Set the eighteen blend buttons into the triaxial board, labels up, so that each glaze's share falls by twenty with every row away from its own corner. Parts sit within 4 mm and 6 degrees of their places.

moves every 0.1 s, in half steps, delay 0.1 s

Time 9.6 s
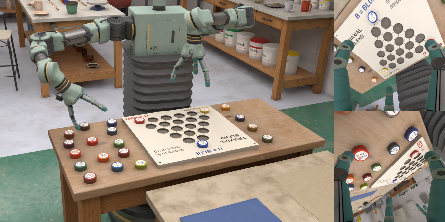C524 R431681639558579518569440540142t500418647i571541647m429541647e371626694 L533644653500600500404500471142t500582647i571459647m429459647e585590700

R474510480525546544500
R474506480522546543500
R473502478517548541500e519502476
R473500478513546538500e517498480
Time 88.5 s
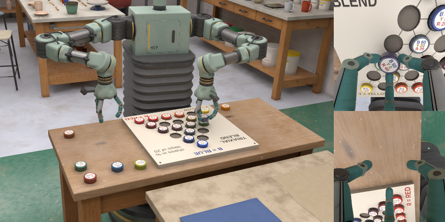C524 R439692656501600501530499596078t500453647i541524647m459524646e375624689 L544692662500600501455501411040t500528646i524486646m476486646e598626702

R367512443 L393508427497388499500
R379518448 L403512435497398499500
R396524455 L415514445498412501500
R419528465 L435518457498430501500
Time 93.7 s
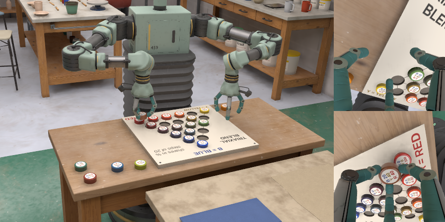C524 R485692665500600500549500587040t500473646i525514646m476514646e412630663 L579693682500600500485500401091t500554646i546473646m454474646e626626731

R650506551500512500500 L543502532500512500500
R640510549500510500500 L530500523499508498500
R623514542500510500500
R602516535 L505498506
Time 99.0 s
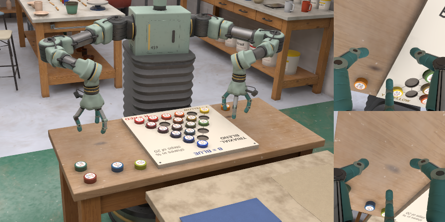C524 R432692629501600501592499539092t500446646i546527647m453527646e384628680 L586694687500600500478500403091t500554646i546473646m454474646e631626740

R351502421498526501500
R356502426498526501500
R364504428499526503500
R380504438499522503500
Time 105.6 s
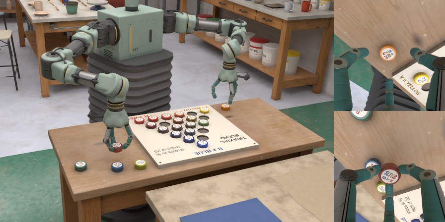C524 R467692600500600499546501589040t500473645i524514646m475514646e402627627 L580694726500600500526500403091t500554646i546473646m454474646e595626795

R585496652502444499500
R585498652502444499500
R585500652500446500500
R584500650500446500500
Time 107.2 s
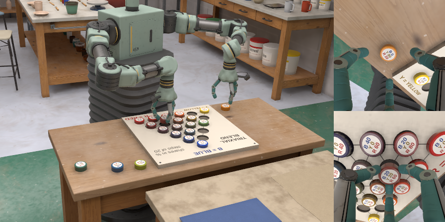C524 R507699670500600500459500591040t500472645i524514646m475514646e451637629 L581694727500600500525500403091t500554646i546473646m454474646e595626795

R497518499
R498514501
hold
hold
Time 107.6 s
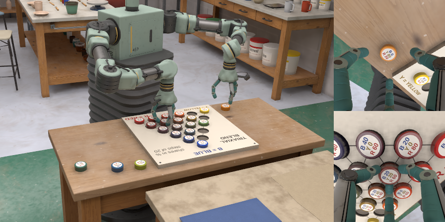C524 R507702670500600500459500591040t500472645i524514646m475514646e451639629 L581694727500600500526500403091t500554646i546473646m454474646e595626795

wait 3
R496498500
R495498498
hold
hold
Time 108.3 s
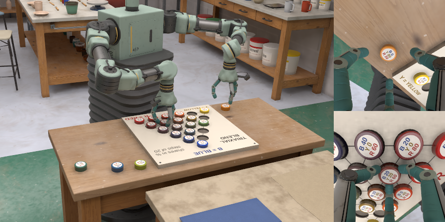C524 R507703670500600500459500591040t500472645i524514646m475514645e451639629 L581694727500600500526500403091t500554646i546473646m454474646e595626795

R497498499
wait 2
Rt500506498i492495497m508495497
R498496501t500499500i499500500m501500500
Rt500499500i501501500m499501500
R498494501t500498500i502501500m498501500
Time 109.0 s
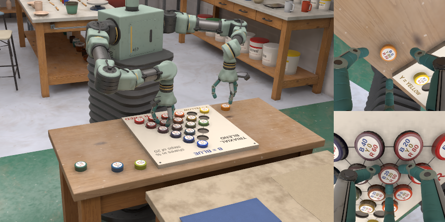C524 R507702670500600500459500591043t500471646i525514646m474514646e450639629 L581694727500600500526500403091t500554646i546473646m454474646e595626795

R498486501t500497500i503502500m497502500
R497476499t500492500i507504500m493504500
R494466492t500484500i514508500m487508500
R487460480500502500500t500486501m488507501
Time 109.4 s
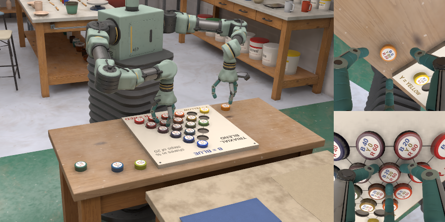C524 R507701670500600500459500591051t500467646i529517646m471517646e451638629 L581694727500600500526500403091t500554646i546473646m454474646e595626795

R476460458500506500500i508505500
R466464434500510500500
R454470407500514500500t500499500
R445474384500518500500
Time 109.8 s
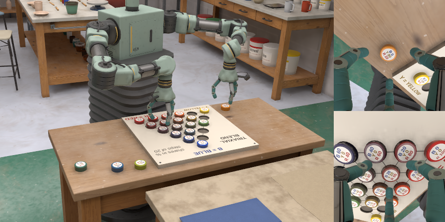C524 R504695663500600500462500592078t500453647i540523646m459523647e442633626 L581694727500600500525500403091t500554646i546473646m454474646e595626795

R436480367499520498500
R428484357500522500500
R426488349500522500500
R426490347500522500500
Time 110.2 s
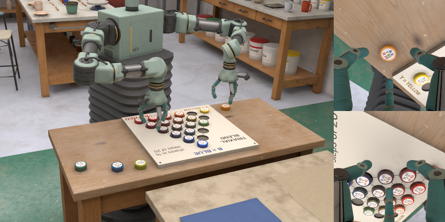C524 R494692643500600500472500596078t500453647i541524646m459523647e424629624 L581694726500600500526500403091t500554646i546473646m454474646e595626795

R426494347499522498500
R426498347499522498500
R426502347498522501500
R426504347498522501500
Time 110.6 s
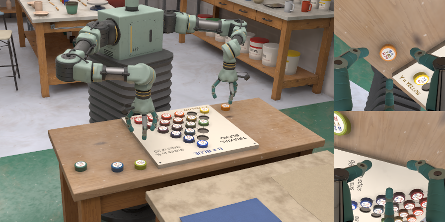C524 R483692618501600501483500599079t500453647i541524646m459523647e411627625 L580694726500600500526500403091t500554646i546473646m454474646e595626795

R429510354498522501500
R433516361498520501500
R440524380498518501500
R449528400498514501500
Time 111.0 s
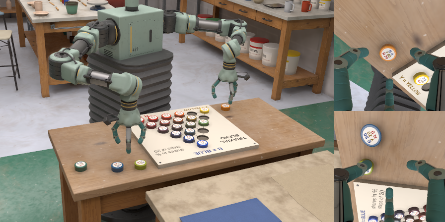C524 R473693598500600500494500600079t500453647i541524646m459523647e409626626 L580694726500600500526500403091t500554646i546473646m454474646e595626795

R462532427497512499500
R474532450
R486524473
hold
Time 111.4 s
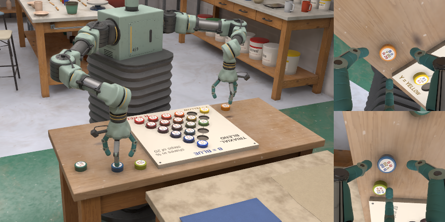C524 R466699583500600500501500600079t500453647i541524646m459523647e410629626 L580694726500600500525500403091t500554646i546473646m454474646e595626795

hold
hold
hold
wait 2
R500496504
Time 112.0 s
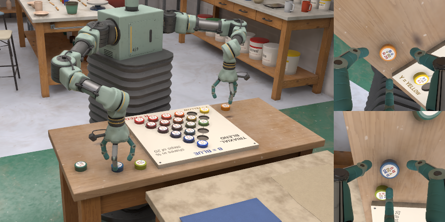C524 R465700582500600500501500600079t500453647i541524646m459523647e410629626 L580694726500600500526500403091t500554646i546473646m454474646e595626795

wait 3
R499516503t500504500i497498501m504498500
R499532503t500512500i490494501m510494500
R499534503t500512500i490494500m510494500
Rt500512500i489494500m511494500
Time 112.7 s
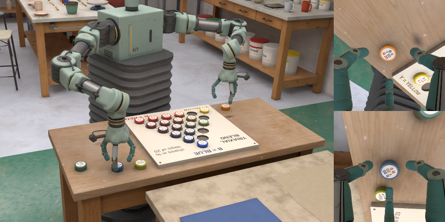C524 R465703582500600500501500600065t500460647i535520647m465520647e411631626 L580694726500600500526500403091t500554646i546473646m454474646e595626795

R501506502t500509500i492495500m508496500
Rt500505498i494496498m507496498
Rt500503500i497498500m503498500
R499496503t500503499i496498499m504498499
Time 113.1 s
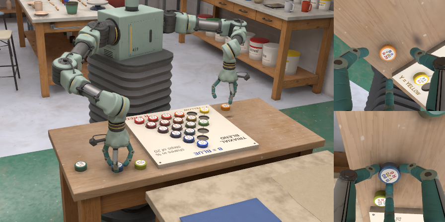C524 R466705582500600500502500600045t500470646i527515647m474515647e411632626 L580694726500600500526500403091t500554646i546473646m454474646e595626795

R499488503t500509497i489494496m510494496
R500478504t500515495i482490492m517490492
R507464510500502500500t500515494i481489491m519489491
R518454518500504500500m518490492
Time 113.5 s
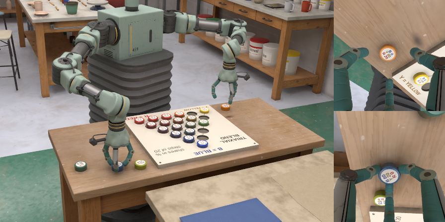C524 R466704582500600500501500600040t500472646i525515646m476514646e411631626 L580694726500600500525500403091t500554646i546473646m454474646e595626795

R539448532500508500500t500514495e521476493
R560448546500512500500e532476492
R586452566500518500500
R608456582500522500500
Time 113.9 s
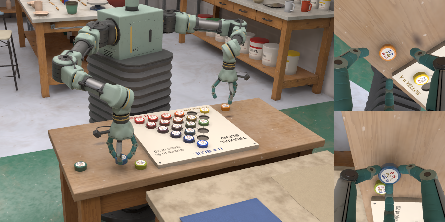C524 R472697586500600500506500600040t500473646i525515646m476514646e414627625 L580694726500600500526500403091t500554646i546473646m454474646e595626795

R626466595500526500500
R634476602500528500500
R640484605500530500500
R641490607502530499500
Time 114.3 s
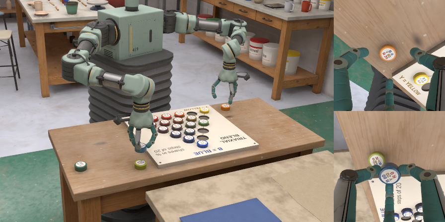C524 R489692599500600500518500598040t500473646i525515646m476514646e422627624 L580694726500600500526500403091t500554646i546473646m454474646e595626795

R642494609502530499500
R641498607502530499500
R641500607500530500500
R641504607500530500500
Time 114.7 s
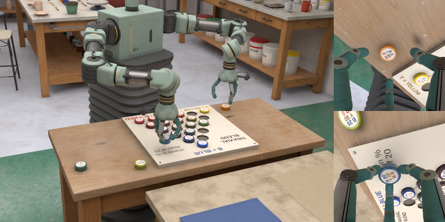C524 R511692615500600500534500594040t500473646i525515646m476514646e441629625 L581694726500600500525500403091t500554646i546473646m454474646e595626795

R636506606500530500500
R627510599499528498500
R611514584499524498500
R591518572499520498500
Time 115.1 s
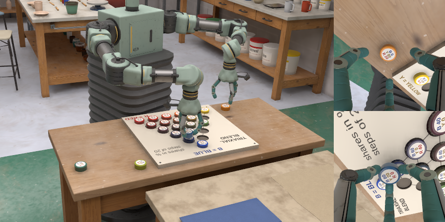C524 R536693633500600500550500587040t500473646i525515646m476514646e467632634 L581694727500600500525500403091t500554646i546473646m454474646e595626795

R568520553500514500500
R546522537499510498500
R524522521
R508524512
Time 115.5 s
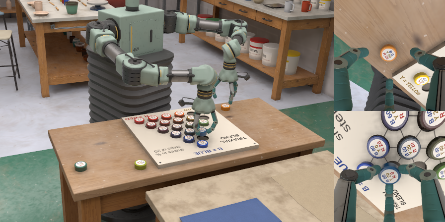C524 R547697641500600500557500582040t500473646i525515646m476514646e477635640 L581694727500600500525500403091t500554646i546473646m454474646e595626795

R499524503502502499500i482488492
R498520501
R497516499
R498512501
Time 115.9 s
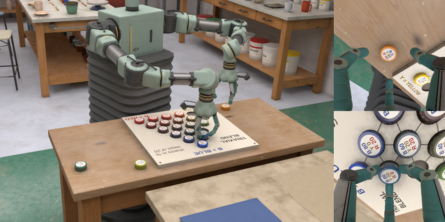C524 R548700642500600500558500582040t500472646i525514646m476514646e477637641 L581694727500600500526500403091t500554646i546473646m454474646e595626795

R496508500
hold
hold
hold
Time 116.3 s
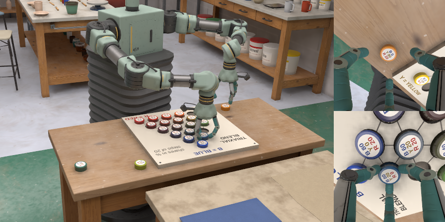C524 R548702642500600500558500582040t500472646i525514646m476514646e477638641 L581694727500600500525500403091t500554646i546473646m454474646e595626795

hold
hold
hold
R495496498
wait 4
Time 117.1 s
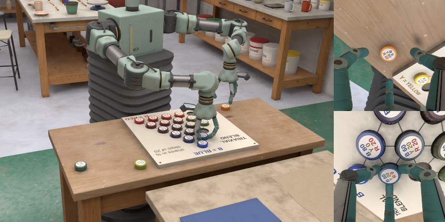C524 R548702642500600500558500582040t500472646i525514646m476514646e477638641 L581694727500600500526500403091t500554646i546473646m454474646e595626795

Rt500507498i490494497m509495497 L499522503t500491500i492505500m508504500
Rt500501500i499500500m501500500 L503548505t500487500i489506500m511506500
Rt500499500i501501500m499501500 L503564505t500488500i489506500m511506500
R496494502t500497500i502501500m498501500 L500562504t500488500i490506500m510506500
R496486502t500496500i503501500m497501500 L499542503t500489500i490506500m510506500
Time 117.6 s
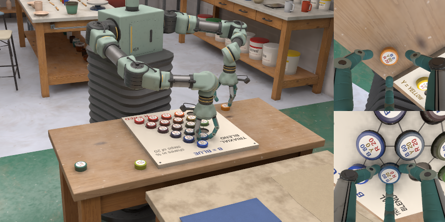C524 R548702641500600500558500582043t500471646i526515647m475515646e477638641 L581700727500600500526500403070t500542646i537478646m463479646e595629795

R496474500t500492500i507504500m493504500 L498524501t500488500i490506500m510506500
R487466496t500485500i513508500m486508500 Lt500499500i499501500m501501500
R474460489500498500500t500487500m487507500 Lt500495499i494504498m506504498
R452462477t500491500 Lt500489496i487508495m514508495
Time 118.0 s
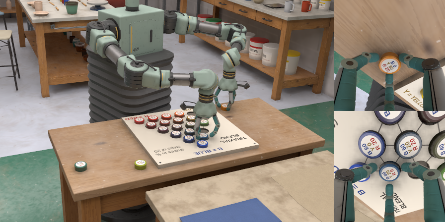C524 R547699641500600500558500582066t500458647i536520647m465520646e475635640 L582706727500600500526500403048t500531646i528484646m472484647e595632795

R430464464500496500500 L496494500t500483494i480511492m520511492
R402472449500494500500i502501500 L496486500
R379476436500492500500 L496476500t500486495
R360480426500492500500 L488464495m517511492
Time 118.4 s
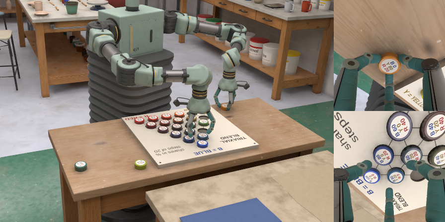C524 R539694637500600500556500583078t500453647i540523647m459523646e467633635 L581705727500600500525500403040t500528646i524486645m475485645e595632795

R349484421500490500500 L475454486500498500500
R342488420500490500500 L451448471500494500500
R339492419500490500500 L428448456500492500500
R338494417501490502500 L400452437500488500500
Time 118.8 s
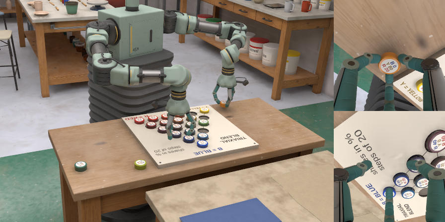C524 R513692623501600500551500586079t500453647i541524647m459523646e439630625 L577699725500600499527499404040t500528646i524486645m475486645e595629791

R340496416501490502500 L377460424500486500500
R341496418501490502500 L361474414500484500500
R341498418500490500500 L358490412500484500500
R341500418500492500500 L371506420500484500500
